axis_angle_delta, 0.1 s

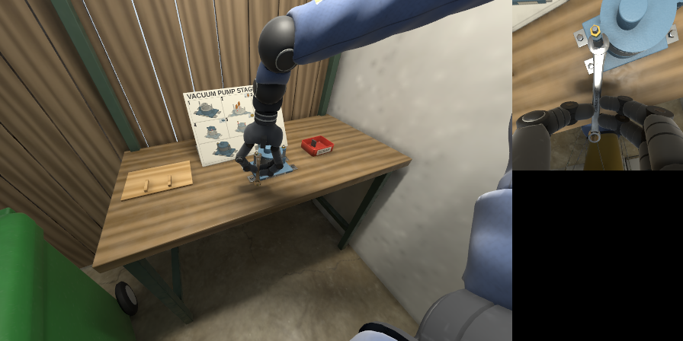R 584 -133 95, 3 9 -100, -25 -96 -9, 5, tips 0 -16 159, 15 11 160, -15 11 160. Base. Head -13 39. Camera 138 -24 474, 76 -17 -63, -22 -98 0

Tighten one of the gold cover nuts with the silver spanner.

position: 0.0 0.0 0.0; rotation: -0.91 0.41 0.00 4.3; gripper: 0.0; thumb: 0.0 1.0 -0.6; index: 0.0 -0.8 -0.4; middle: 0.0 -0.8 -0.4
base: 0.0 0.0 0.0
